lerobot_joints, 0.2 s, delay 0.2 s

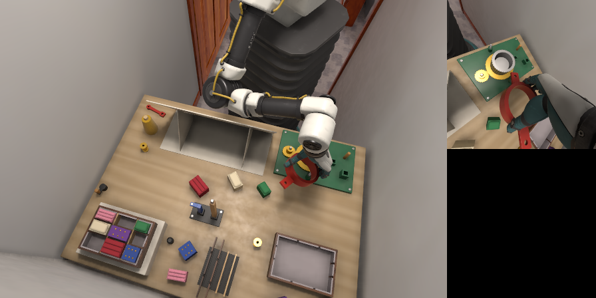R joints 1 39 120 49 -100 -30, 356 -346 180, -20 -31 -93, 59 72 -37, 96, tips 15 -7 125, 21 109 123, 4 109 124, -12 106 122, -28 100 104. Torso joints 448. Base. Camera 418 -744 953, -32 30 -90, 69 72 -1
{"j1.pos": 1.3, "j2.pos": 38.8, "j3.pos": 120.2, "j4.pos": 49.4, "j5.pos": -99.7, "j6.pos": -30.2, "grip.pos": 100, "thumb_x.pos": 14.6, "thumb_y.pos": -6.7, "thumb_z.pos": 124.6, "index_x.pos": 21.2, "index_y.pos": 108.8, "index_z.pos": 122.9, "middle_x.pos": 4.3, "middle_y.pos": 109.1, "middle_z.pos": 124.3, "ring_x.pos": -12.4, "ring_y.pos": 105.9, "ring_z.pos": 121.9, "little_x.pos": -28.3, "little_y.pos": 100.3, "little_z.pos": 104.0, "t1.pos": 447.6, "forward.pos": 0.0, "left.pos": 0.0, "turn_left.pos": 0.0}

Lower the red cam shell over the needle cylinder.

{"j1.pos": 1.0, "j2.pos": 34.7, "j3.pos": 121.8, "j4.pos": 57.6, "j5.pos": -100.1, "j6.pos": -41.3, "grip.pos": 89, "thumb_x.pos": 14.5, "thumb_y.pos": 37.3, "thumb_z.pos": 125.6, "index_x.pos": 18.6, "index_y.pos": 84.6, "index_z.pos": 128.1, "middle_x.pos": 5.4, "middle_y.pos": 97.2, "middle_z.pos": 125.4, "ring_x.pos": -10.4, "ring_y.pos": 95.1, "ring_z.pos": 123.9, "little_x.pos": -28.3, "little_y.pos": 100.3, "little_z.pos": 104.0, "t1.pos": 447.6, "forward.pos": 0.1, "left.pos": 0.2, "turn_left.pos": 0.0}
